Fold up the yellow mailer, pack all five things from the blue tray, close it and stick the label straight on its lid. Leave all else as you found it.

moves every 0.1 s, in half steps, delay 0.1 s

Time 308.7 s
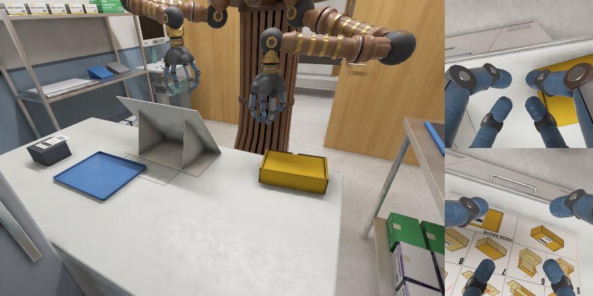C531 R450574512500600500558499419100t500440679i560500679m500560679r441500679e386482592 L539594463500600500599500514031t500525679i525500679m500475678r475500679e644532456

B503458491
B502466493
B502474494
B501482496
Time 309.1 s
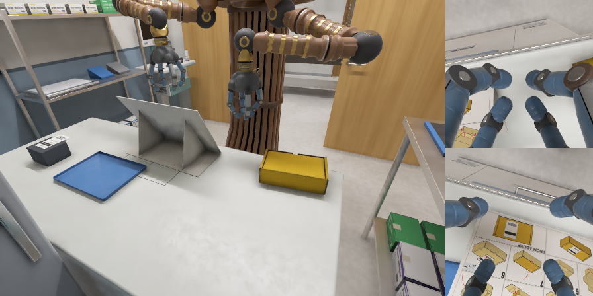C531 R433574524501600499556499417100t500440679i560500679m500560679r441500679e370482607 L522594473500600500599500511031t500525679i525500679m500475678r475500679e624532464

B501491498
hold
hold
hold
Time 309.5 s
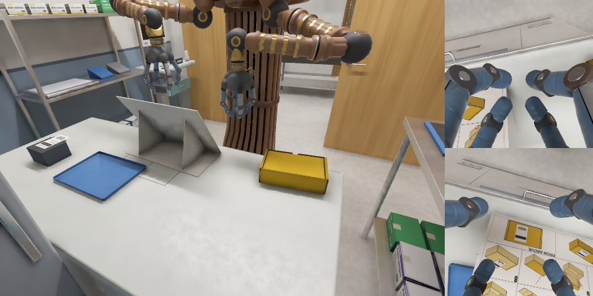C531 R427574529501600499555499417100t500440679i560500679m500560679r441500679e366482611 L515594476500600500599500510031t500525679i525500679m500475678r475500679e619532466

hold
hold
hold
hold
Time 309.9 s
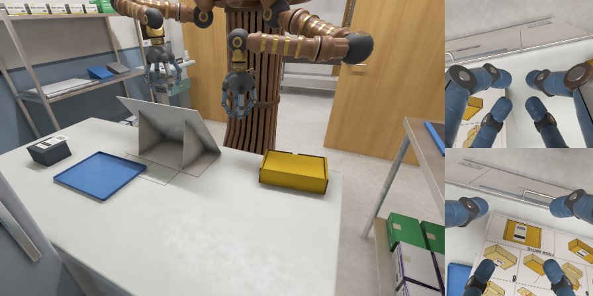C531 R427574529500600500555500417100t500440679i560500679m500560679r441500679e366482611 L515594476500600500599500510031t500525679i525500679m500475678r475500679e619532466

hold
R496500502t500501500m500499500r501500500
R466506507498502500500t500506500i494500500m500494500r506500500
R430512514494504502500t500512500i488500500m500488500r512500500
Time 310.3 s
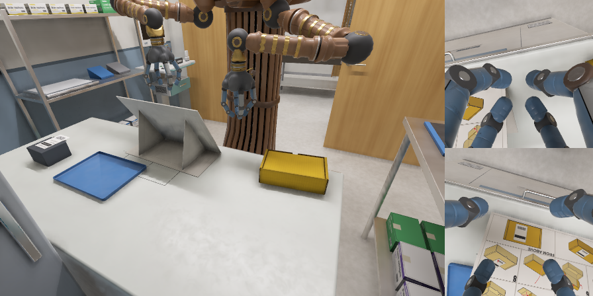C531 R427574529500600500555500417100t500440679i560500679m500560679r441500679e366482611 L515594476500600500599500510031t500525679i525500679m500475678r475500679e619532466

R399516519492506502500t500512500m500488500r512500500e484516575
R381520522492508502500t500512500i488500500m500488500r512500500e485514587
R373522522492508502500i489500500m500489500r506500500e489518584
R372524518490508502500t500508497i488500497m500488496r512500496e492522578
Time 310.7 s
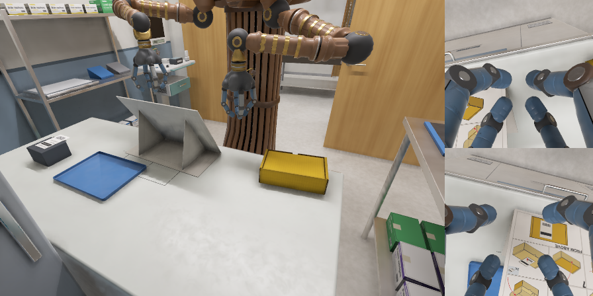C531 R407577532499600495552496414075t500453679i549500679m500548679r453500679e363485627 L515594476500600500599500510031t500525679i525500679m500475678r475500679e619532466

R372522512490508504500t500502500i499500500m500498500r502500500e496524562
R372520504490508504500t500501500i499500500m500499500r501500500e497526548
R374520492490510504500t500511497i484500495m500484495r515500495e497530530
R373520480492510504500t500501501i500500501m500500501r500500501e496532508
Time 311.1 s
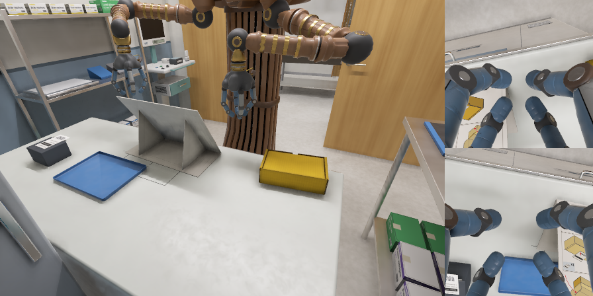C531 R379582534497599489547491412062t500458678i541500678m500540678r459500678e362490642 L515594476500600500599500510031t500525679i525500679m500475678r475500679e619532466

R377518466492512506500t500505499i493500498m500492498r508500498e497528482
R381516454490512506500t500495502i508500503m500509503r493500503e497530468
R384514446490512506500i504500502e497534452
R388512441492514506500t500497501m500506502e498532438
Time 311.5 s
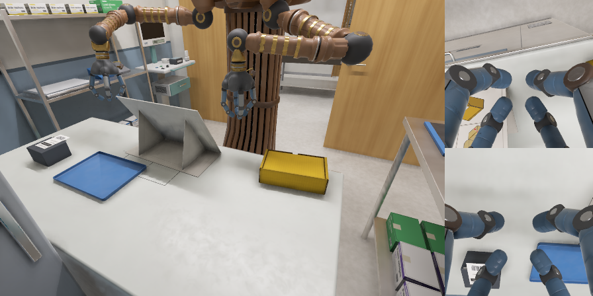C531 R351587527494598483540487409051t500463678i535500677m500534677r465500677e361497641 L515594476500600500599500510031t500525679i525500679m500475678r475500679e619532466

R392514439492514506500e502528434
R398510441492512506500e504528432
R418506453492510506500e504524438
R445504464494508506500
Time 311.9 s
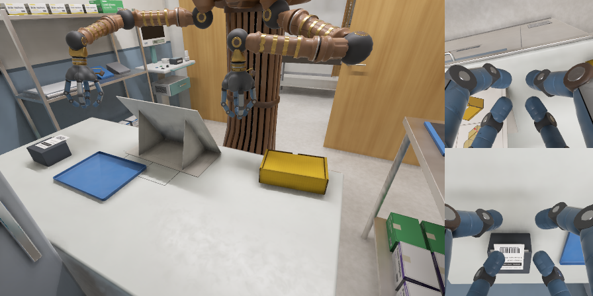C531 R326590514490597480531483406060t500460679i539500679m500540679r461500679e361503628 L515594476500600500599500510031t500525679i525500679m500475678r475500679e619532466

R473500481
hold
R504496498498500502500
hold
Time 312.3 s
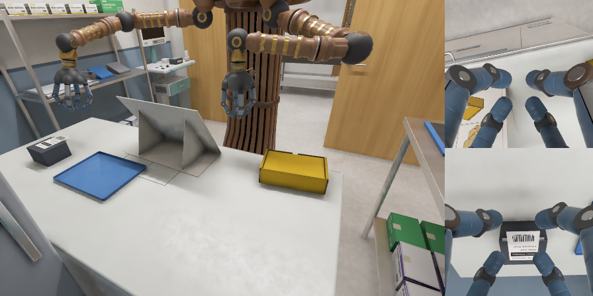C531 R318591510488597478528482406060t500460679i539500679m500540679r461500679e362505623 L515594476500600500599500510031t500525679i525500679m500475678r475500679e619532466

Rt500483500i492500501m500510500r508500501
Rt500481500
Rt500483500i492500501m500511500r508500501
Ri491500500m500512500r508500499
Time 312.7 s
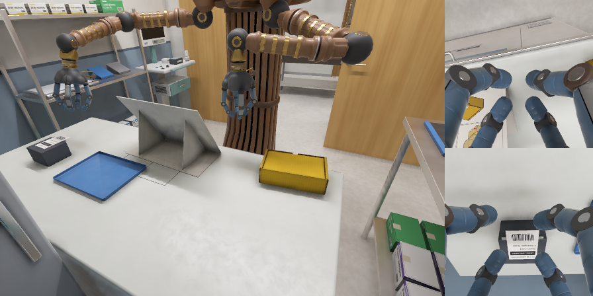C531 R318591509487597477528482406078t500448679i535500680m500546679r465500680e362505623 L515594476500600500599500510031t500525679i525500679m500475678r475500679e619532466

Ri490500499m500511500
Rt500499500
R502498502
hold
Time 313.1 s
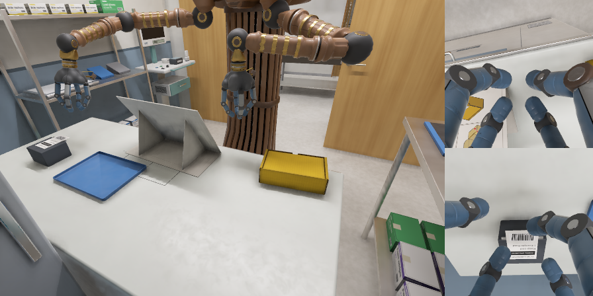C531 R318591509487597477528482406096t500441679i526500680m500557679r472500679e362505623 L515594476500600500599500510031t500525679i525500679m500475678r475500679e619532466

hold
hold
R500514496492488512500
R498530492487476526500
R498542490483470535500
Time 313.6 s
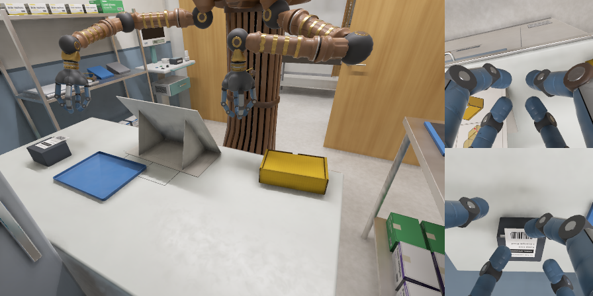C531 R318593508483595473535481408099t500440679i523500679m500560679r473500679e361506624 L515594476500600500599500510031t500525679i525500679m500475678r475500679e619532466

R498546488479466539500
R498548486477462541500e501546544
R500550484477460541500e503552538
R498550484477462541500
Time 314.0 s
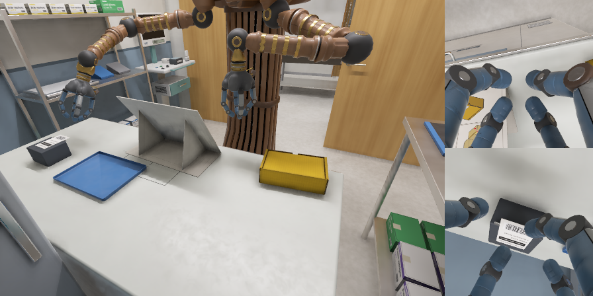C531 R316603504467582454563483424099t500440679i523500679m500560679r473500679e361513634 L515594476500600500599500510031t500525679i525500679m500475678r475500679e619532466

R498552486475462541500
R496548484475462541500
R493548482477466537500
R489538472483478527500
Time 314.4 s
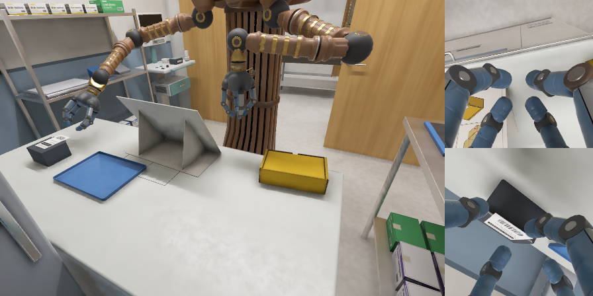C531 R314613499462563432585494447099t500440679i523500679m500560679r473500679e364529642 L515594476500600500599500510031t500525679i525500679m500475678r475500679e619532466

R483528465489490516500
R483518461492496508500
R483512463494500504500
R483504467
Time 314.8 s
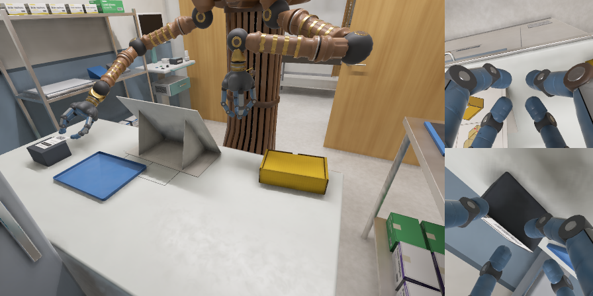C531 R311619491462553425589500455099t500440679i523500679m500560679r473500679e367541638 L515594476500600500599500510031t500525679i525500679m500475678r475500679e619532466

R487500470
R491496482
hold
hold
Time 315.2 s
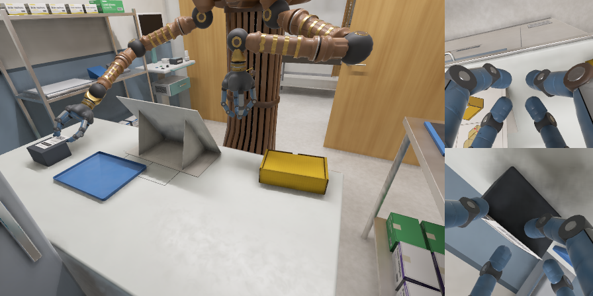C531 R308619486461553424589500454099t500440679i523500679m500560679r473500679e368542630 L515594476500600500599500510031t500525679i525500679m500475678r475500679e619532466

hold
Ri492500500r508500500
hold
Ri492500499r508500500
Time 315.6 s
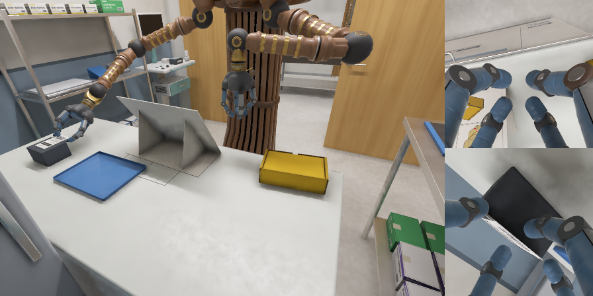C531 R308619486461553424589500454099t500440679i520500680m500560679r476500679e368542631 L515594476500600500599500510031t500525679i525500679m500475678r475500679e619532466

Ri491500498r508500499
Ri492500498r508500499
Rr508500499
Rr508500499
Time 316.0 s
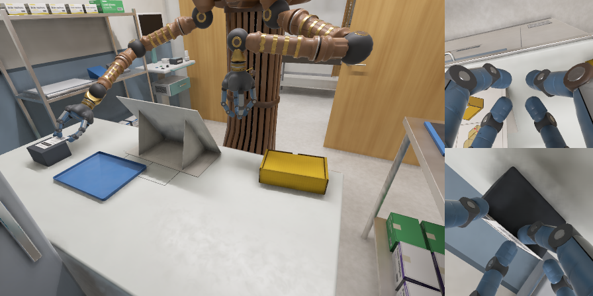C531 R308619486461553424589500454099t500440679i510500678m500560679r485500679e368542630 L515594476500600500599500510031t500525679i525500679m500475678r475500679e619532466

Rr506500499
Rr509500498
Ri497500499r510500497
Ri495499498r511500496
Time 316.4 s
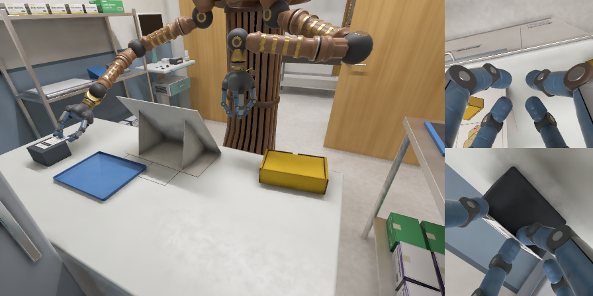C531 R308619486461552424589500454099t500441679i510500679m500560679r490500679e368542631 L515594476500600500599500510031t500525679i525500679m500475678r475500679e619532466

Ri493499496r513500493
Ri490499494r512500493
R500496504i487499492r508501495
R500490504502500500500i485500491r505501496
R500474506
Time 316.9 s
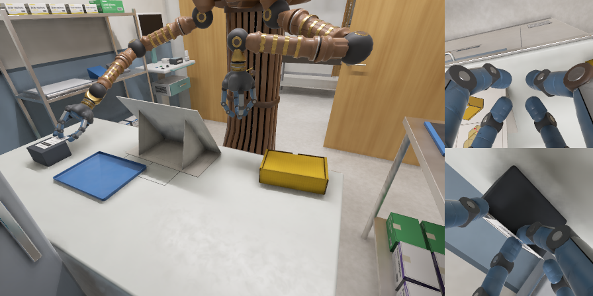C531 R308619486461552424589500454099t500441679i510500679m500560679r491500679e368542631 L515594476500600500599500510031t500525679i525500679m500475678r475500679e619532466

R502458506
R504448508
R504444508502500498500i505499502r505499497
R508442512506500496500i507499504r508499495
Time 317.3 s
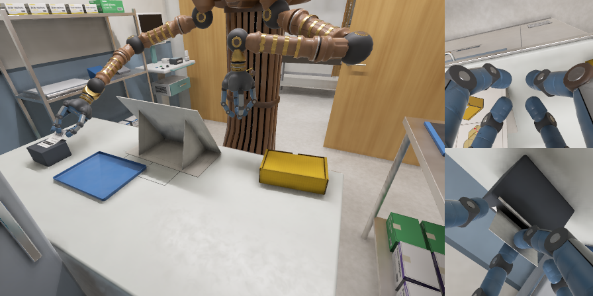C531 R308611487461553425589500454099t500440679i505500676m500560679r489500679e366536633 L515594476500600500599500510031t500525679i525500679m500475678r475500679e619532466

R513440522512500494500i509499504r509499494
R519432533520500489500i507500503r509499494e480372493
R525426545526500487500i502500500e486374498
R542428555526500487500i495501497r501500499e494384512 Le496498498
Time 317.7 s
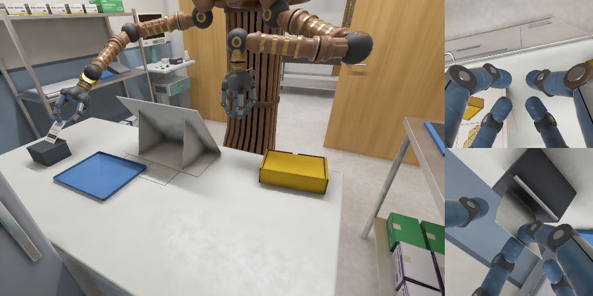C531 R309600490462559428589500454099t500440679i513499680m500560679r495500675e361517635 L515594476500600500599500510031t500525679i525500679m500475678r475500679e619532466

R556434558524502487500i488501494r495501504e501394520
R576450564516506490500i486502494r490502507e503424534
R592466569510508494500i487502494r489503507e504462550
R600472569506510496500i487501494r490503505e506482560
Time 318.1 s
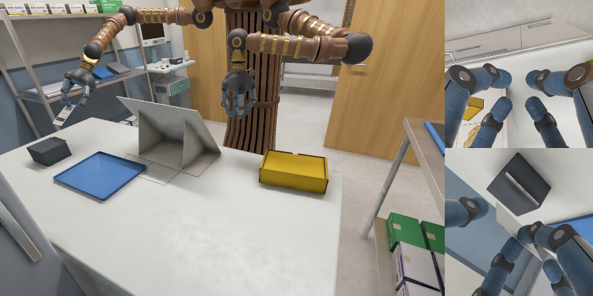C531 R322586504466573441587500451099t500440679i509500678m500560679r492500677e361496643 L515594476500600500599500510031t500525679i525500679m500475678r475500679e619532466

R602478569502512498500i491499495r496501501e508492554
R606482563502510498500i497498498r504499497e507498546
R612478555502510498500i506496503r511497494e505500534
R617480544500508498500i511496505r517495490e503506518
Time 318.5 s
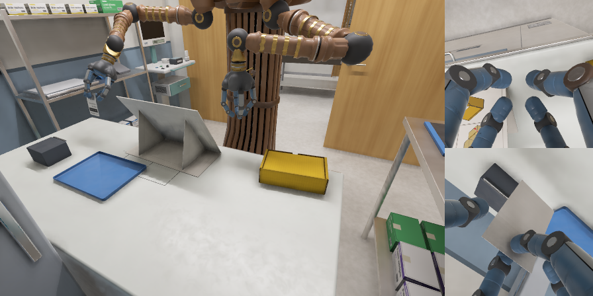C531 R343580519463575445583500444099t500440679i499501673m500560679r484502682e363494656 L515594476500600500599500510031t500525679i525500679m500475678r475500679e619532466

R621482532500506500500i512497505r517495490
R625482516500504500500i512500505r517497490
R628484502500502500500i508504503r514500492
R630484490i501507500r508504496e490512422
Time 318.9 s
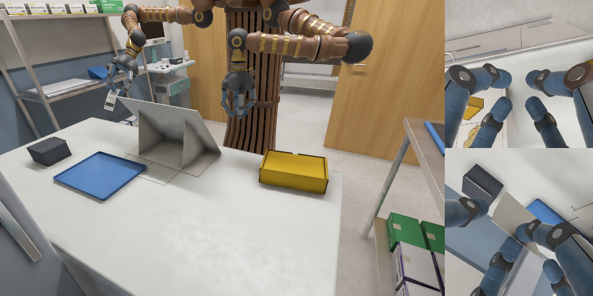C531 R369576526460575447580500440099t500440679i513497679m500560679r497497674e363496658 L515594476500600500599500510031t500525679i525500679m500475678r475500679e619532466

R629486480500500502500e489510398
R627488472498498502500e492516386
R627486468e500506370
R629486470498496500500e512498358
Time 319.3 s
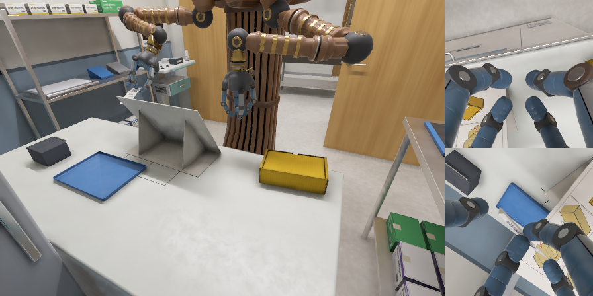C531 R396573522459574446580500440099t500440679i518503681m500560679r504501671e361499639 L515594476500600500599500510031t500525679i525500679m500475678r475500679e619532466

R627486470498496502500e519504353
R623488472e529516353
R619490474500498500500e538518359
R597490479498496500500e541514387
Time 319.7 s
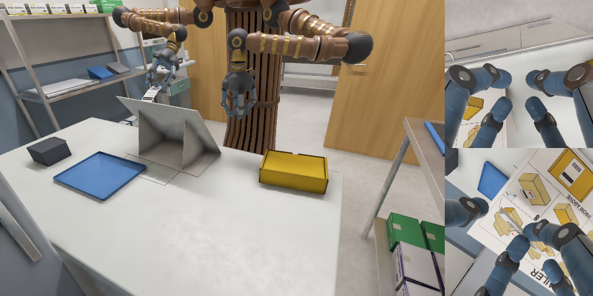C531 R423570515460573444581500441099t500440679i518503681m500560679r504501671e365500608 L515594476500600500599500510031t500525679i525500679m500475678r475500679e619532466

R570492484498498502500
R536498495
R512496502
R500498504
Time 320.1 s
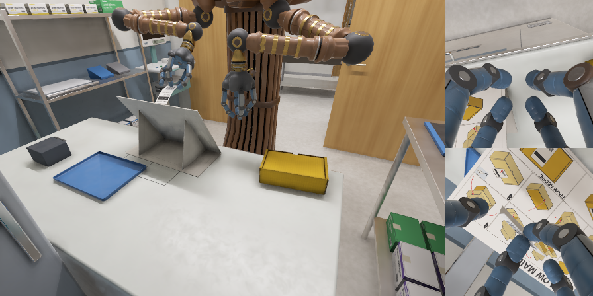C531 R439569511460572443582500442099t500440679i518503681m500560679r504501671e372502588 L515594476500600500599500510031t500525679i525500679m500475678r475500679e619532466

hold
hold
hold
B500501500
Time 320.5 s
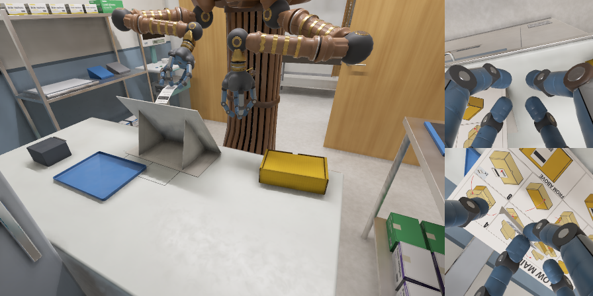C531 R439569511460572443582500442099t500440679i518503681m500560679r504501671e372502588 L515594476500600500599500510031t500525679i525500679m500475678r475500679e619532466

B499506502
B499514506
B498523509
B497531512
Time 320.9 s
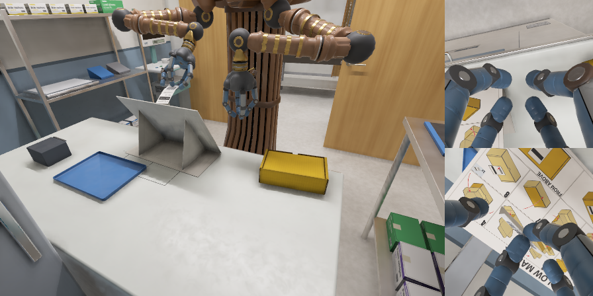C531 R442569509461572443582500443099t500440679i518503681m500560679r504501671e375502585 L518594475500600500599500511031t500525679i525500679m500475679r475500679e622532465

B496538515
B495543517
B494548519
B494553521
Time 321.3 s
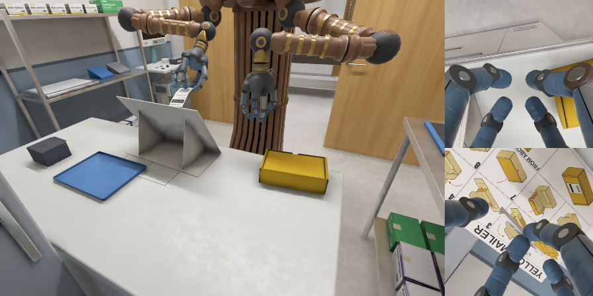C531 R460569496463572441585500447099t500440679i518503681m500560679r504501671e389502570 L538594465500600500599500516031t500525679i525500679m500475678r475500679e642532461

B494557523
B493560524
B493561525
B493562525
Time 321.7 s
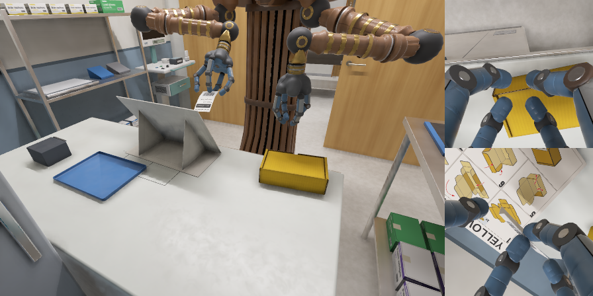C531 R489569479467572439588500453099t500440679i518503681m500560679r504501671e414502548 L569594453500600500598500522031t500525679i525500679m500475678r475500679e673532456

B493561524
B493559523
B493556523
B494553522
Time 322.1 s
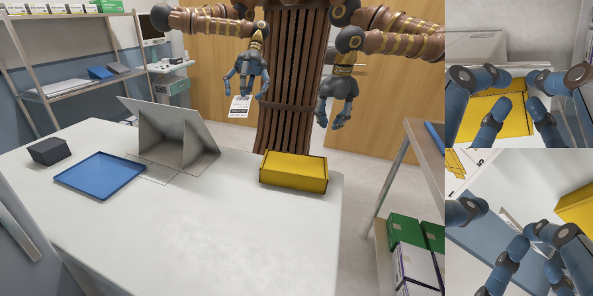C531 R523569462472572437591500459099t500440679i518503681m500560679r504501671e442502525 L604594442500600500596500529031t500525679i525500679m500475678r475500679e707532453

B495548519
B495543517
B496536515
B497529512
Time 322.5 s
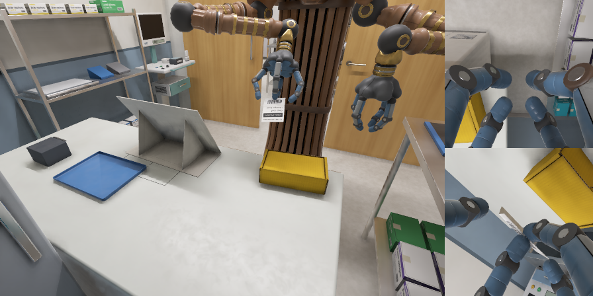C531 R550569450475572435594500465099t500440679i518503681m500560679r504501671e465502509 L633594436500600500594500535031t500525679i525500679m500475678r475500679e735532452

B498522509
B499514505
B499506502
hold
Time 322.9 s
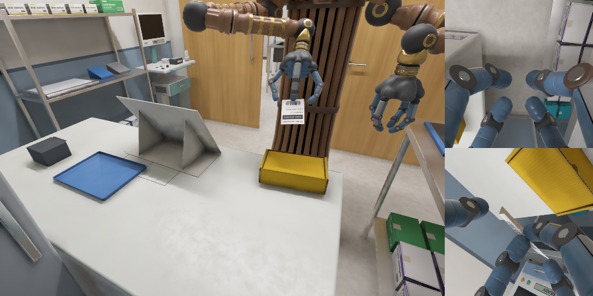C531 R563569446477572435594500467099t500440679i518503681m500560679r504501671e477502502 L646594433500600500593500538031t500525679i525500679m500475678r475500679e748532452

hold
hold
hold
hold
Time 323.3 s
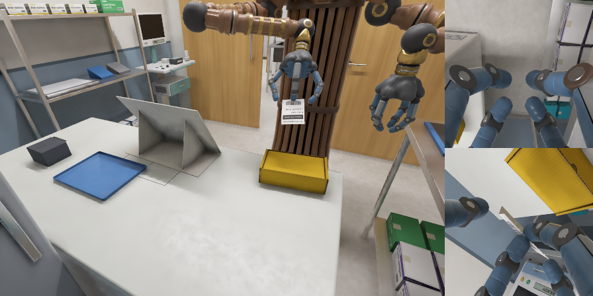C531 R563569446477572434595500467099t500440679i518503681m500560679r504501671e477502501 L646594433500600500593500538031t500525679i525500679m500475679r475500679e748532452

hold
hold
hold
R498518494496502502500 L466500485504500498500
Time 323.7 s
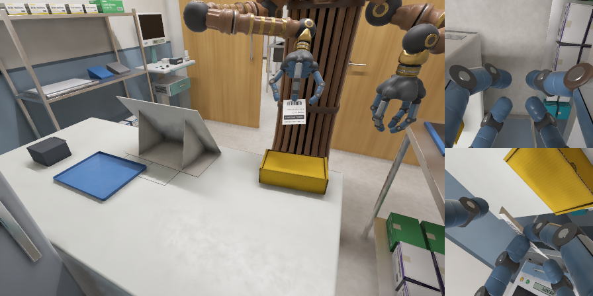C531 R564569446477572434595500467099t500440679i518503681m500560679r504501671e478502501 L647594433500600500593500538031t500525679i525500679m500475678r475500679e749532453

R499540482492504506500 L433502466510498496500
R497556472490506506500 L406504449514498494500
R495560470488506506500 L392506441514498496500
R495562472486506508500e531536473 L386504442514498496500e372496424
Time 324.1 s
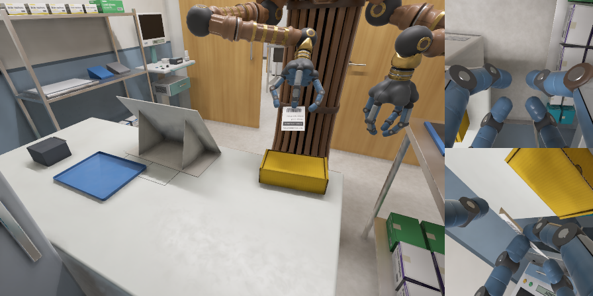C531 R563576442473568432594502465099t500440679i518503681m500560679r504501671e481508498 L634594427503600507592495538031t500525679i525500679m500475678r475500679e734532441

R499560474486506508500e535534471 L388504443514498494500e368490432
R501560474488506508500 L388502443514498496500e366492444
R497560476488504508500 L388504443512496496500e363492454
R495552480490502506500 L388504441512496496500e359492464
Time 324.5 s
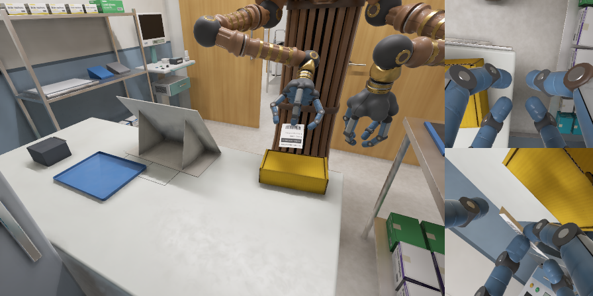C531 R563590434466560428592504460099t500440679i518503681m500560679r504501671e488516491 L610596414507598519591485539031t500525679i525500679m500475678r475500679e706531426

R496544486492502504500 L388506443512498496500e355492474
R496538492492502502500 L395510459512498496500e362496486
R498536496492500502500 L403516477510498496500e370498496
R498534498494498502500 L420518496508498498500e392504503
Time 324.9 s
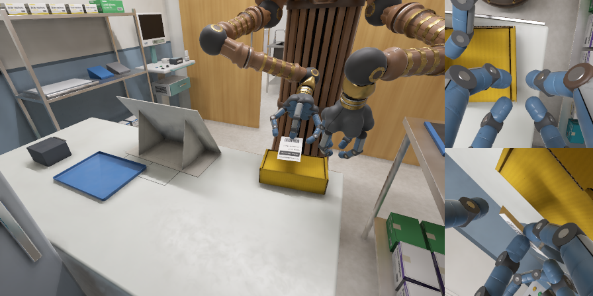C531 R562600430462553424591505458099t500440679i518503681m500560679r504501671e493523489 L586598403512594531589476538031t500525679i525500679m500475678r475500679e675529421

R498532500496498502500 L434520512506500498500e412508509
R500528500 L445526524506500498500e428512512
R502522502 L447528530506500500500
R502520506 L449528532506500500500
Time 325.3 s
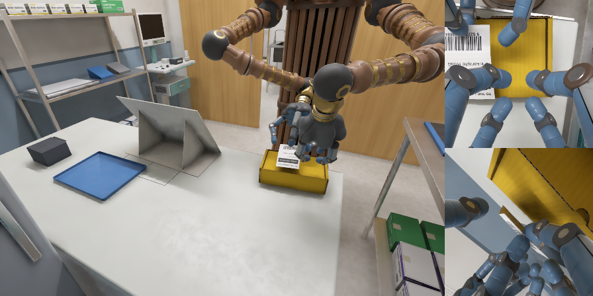C531 R561607429462550422591505459099t500440679i518503681m500560679r504501671e495527489 L572602403514592537588471537031t500525679i525500679m500475678r475500679e655530422

R504518508 L449526534506500498500
R504516510 L453524531506500498500
R504512510 L459520527504500498500
L477512519502500500500
